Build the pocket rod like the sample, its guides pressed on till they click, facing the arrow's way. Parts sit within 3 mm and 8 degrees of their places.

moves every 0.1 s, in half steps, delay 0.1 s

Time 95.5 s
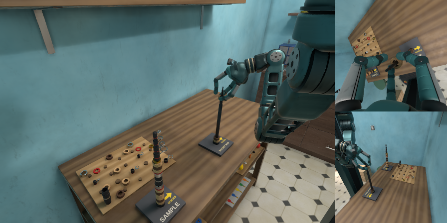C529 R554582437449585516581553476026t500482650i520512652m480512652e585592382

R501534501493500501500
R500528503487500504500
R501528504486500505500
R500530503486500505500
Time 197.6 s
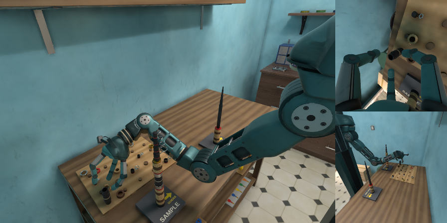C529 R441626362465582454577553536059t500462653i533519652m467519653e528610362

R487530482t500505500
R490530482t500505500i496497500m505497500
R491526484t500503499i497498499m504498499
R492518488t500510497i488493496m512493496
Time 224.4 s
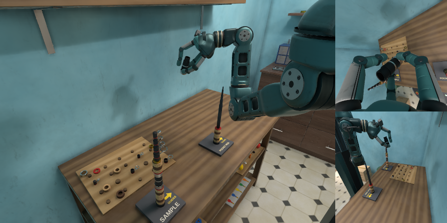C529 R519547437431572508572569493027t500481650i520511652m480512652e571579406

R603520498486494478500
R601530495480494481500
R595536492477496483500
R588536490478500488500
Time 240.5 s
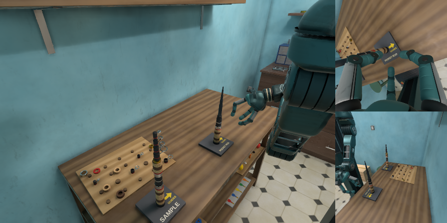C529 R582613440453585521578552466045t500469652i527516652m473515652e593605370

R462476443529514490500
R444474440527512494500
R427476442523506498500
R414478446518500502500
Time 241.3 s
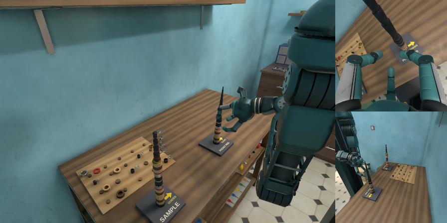C529 R555604420457576549577559477045t500469652i527516652m473515652e574614342

R398486482504478513500
R397486485504476513500
R397488490502474514500
R395488495501474513500
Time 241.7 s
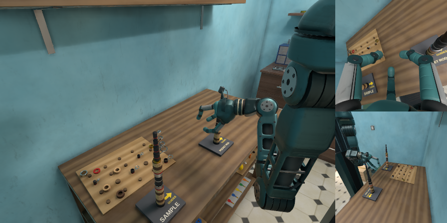C529 R533600415444570544575565492045t500469652i527516652m473515652e572614338

R395490500498476513500
R394490504498478513500
R393490507497480511500
R393492510495482512500
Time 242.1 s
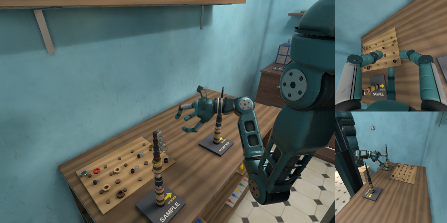C529 R509598414431565532570572504045t500469652i527516652m473515652e570614345

R393494513494486511500
R393494513492488510500
R393494516491490508500
R393496518490492507500
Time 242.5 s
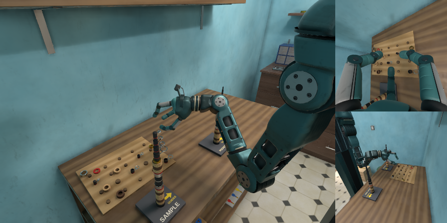C529 R483596415423560520563577508045t500469652i527516652m473515652e561611357

R394498520488494505500
R394500520490496504500
R393502518489498502500
R394504520487498501500
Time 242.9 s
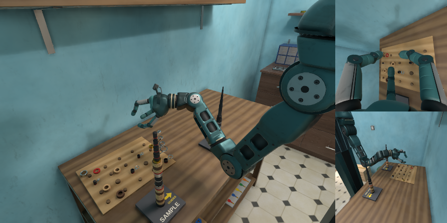C529 R463596418421559512560580505045t500469652i527516652m473515652e552607365

R397506520486498496500
R401508516486496494500
R414510512486496491500
R429510510488496489500
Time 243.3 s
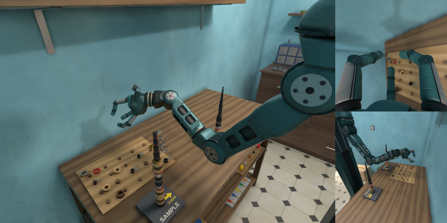C529 R441597421422562504562578499045t500469652i527516652m473515652e538598373

R446510506488496489500
R460508501490496492500
R479504500496498496500
R493500501
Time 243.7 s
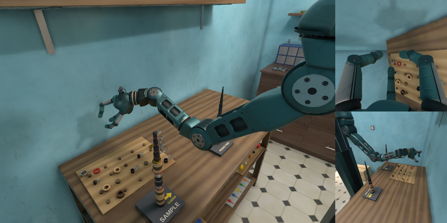C529 R428600422426568496568573494045t500469652i527516652m473515652e528589379

hold
hold
R501502501
R500514500e500512500
R500528500e500528500
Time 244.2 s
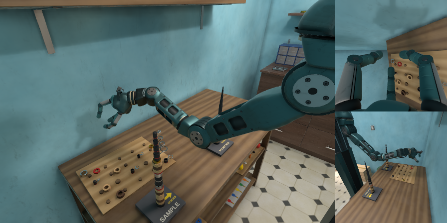C529 R427600422427568495568573494045t500469652i527516652m473515652e528588379

R500542500e500540500
R500550500e500544500
R500552500e500544500
R500546500e500542500
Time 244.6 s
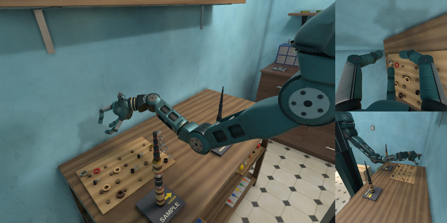C529 R427609422427568495568573494045t500469652i527516652m473515652e528596379

R500540500e500540500
R500538500e500538500
R500538500e500538500
R500538500e500538500
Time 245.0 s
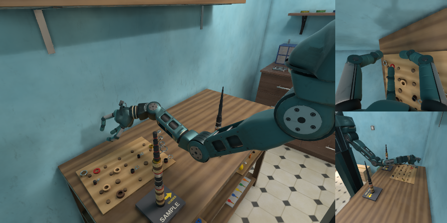C529 R427618422427568495568573494045t500469652i527516652m473515652e528605379

R500538500e500538500
R500536500e499538501
R500536500e499540501
R500532500e499540501
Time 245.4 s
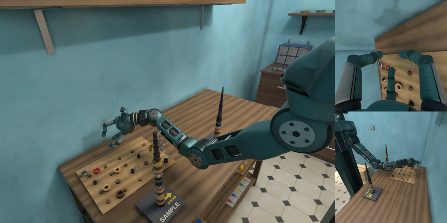C529 R427628422427568495568573494045t500469652i527516652m473515652e528615379

R500522500e499532501
hold
hold
hold
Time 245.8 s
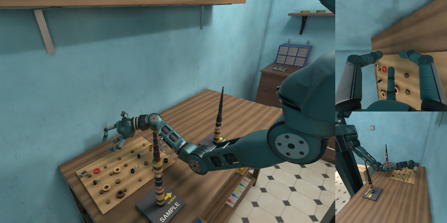C529 R427632422427568495568573494045t500469652i527516652m473515652e528620379

hold
hold
R491502484499498499500
R481504464499496499500
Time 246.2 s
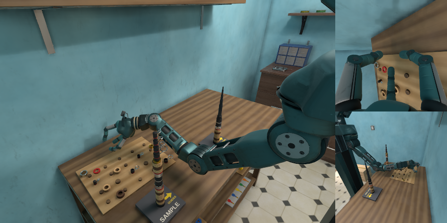C529 R427632422427568495568573494045t500469652i527516652m473515652e528619379

R470504446497490497500
R464504436496486496500
R457504426495484494500
R453506421495482494500
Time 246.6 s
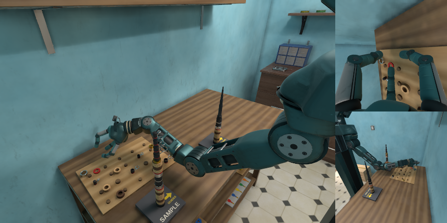C529 R420632409430570488571571498045t500469652i527516652m473515652e524619376

R457506428496482496500
R463508441496486496500
R472510457499492496500
R479508473499496499500
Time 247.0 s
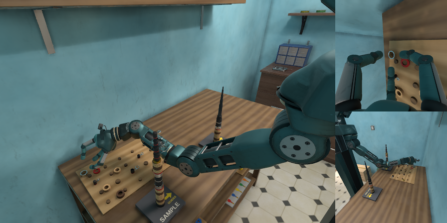C529 R411634394435572478574568504045t500469652i527516652m473515652e516614372

R488506487500498500500
hold
hold
hold
hold
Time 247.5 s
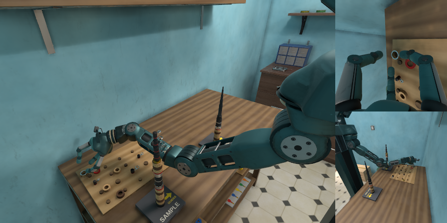C529 R409635392435572477574568505045t500469652i527516652m473515652e515614372

R490510495
R479520492
R475526490
R476526492
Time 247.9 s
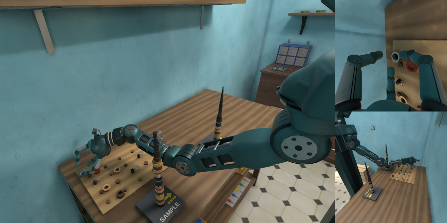C529 R406638391435572477573568505045t500469652i527516652m473515652e514612371

R482522492
R488514495
R493508498
R497502500
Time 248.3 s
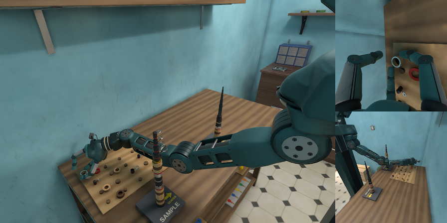C529 R403642390435572477573568505045t500469652i527515652m473515652e510608371

hold
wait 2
R499504499t500502500i498499500m502499500
R499506499t500508500i493496500m507496500
R499506499t500511500i491495500m510494500
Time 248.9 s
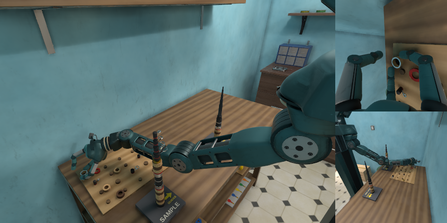C529 R403642390435572477573568505043t500470652i525515652m474515652e510608371

R500506500t500502499i498499499m503498499
R500504500t500503498i495497498m506496497
hold
R500496500t500504499i494496498m507496497
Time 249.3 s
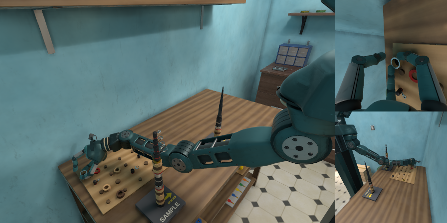C529 R402643390435572477573568505031t500476651i521512651m479512652e510608371

R500486500
R500476500
R500470500
R500472500
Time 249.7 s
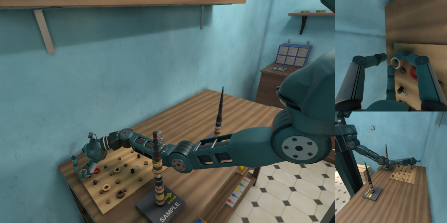C529 R403641390435572477574568505028t500480650i520512652m480512651e510608371

R500476500
R500486500
hold
hold
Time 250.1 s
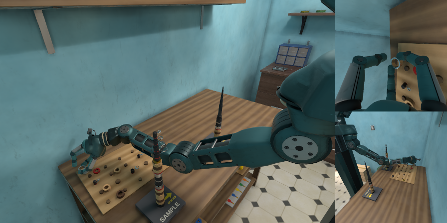C529 R403636390435572477574568505028t500480650i520512652m480512651e510608371

hold
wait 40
R508482500504500510500
R518462502509502519500
R531446504510502523500
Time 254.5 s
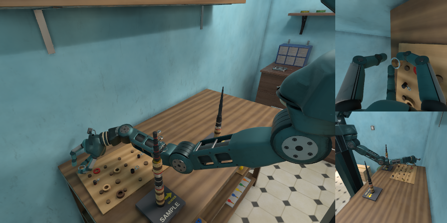C529 R404633390431570479570571506028t500480650i520512652m480512651e514613370

R541436504510500526500
R551428503507498526500
R559420500504496523500
R565418501503492521500
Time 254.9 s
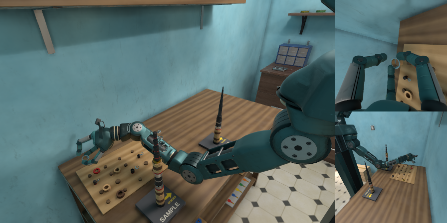C529 R411620391421559483558581511028t500480650i520512652m480512651e521620369

R571420501500490518500
R575424503501490516500
R579428504504490513500
R580430506505490512500
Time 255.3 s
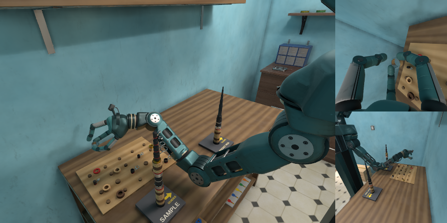C529 R426603391414547479545588515028t500480650i520512652m480512651e528625370

R583432509507490510500
R587436510508492509500
R587440513511494509500
R590446516514498506500
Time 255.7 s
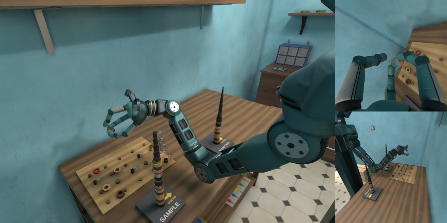C529 R447586393412541477536590524028t500480650i520512652m480512651e536626377

R592448522515500502500
R594452526516502499500
R593456529517504498500
R595460533517506495500
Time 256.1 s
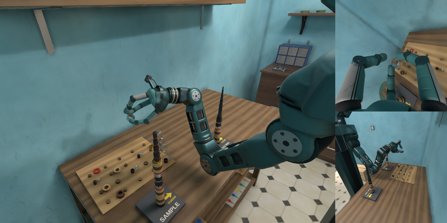C529 R465577397411541481534588533028t500480650i520512652m480512651e541624383

R594466539516508494500
R593472543515510489500
R592476546512512486500
R592480549507512483500
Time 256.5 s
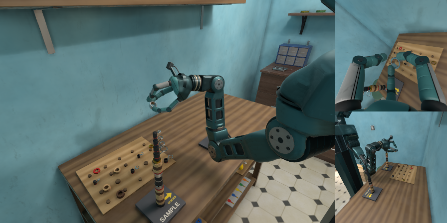C529 R485570405412547493540582541028t500480650i520512652m480512651e551619395

R591484553502514482500
R591488556497514479500
R589490557491512478500
R589492557483510478500
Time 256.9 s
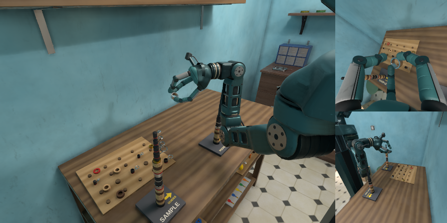C529 R506567417419559502555574538028t500480650i520512652m480512651e564610405

R588494556476510479500
R587494551471508480500
R584492545470508484500
R583488544471510489500
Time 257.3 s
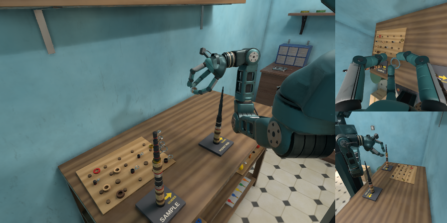C529 R528565430430571495569570519028t500480650i520512652m480512651e580597413

R583484541474510492500
R575482532479512495500
R562482525489512497500
R549484518494510497500
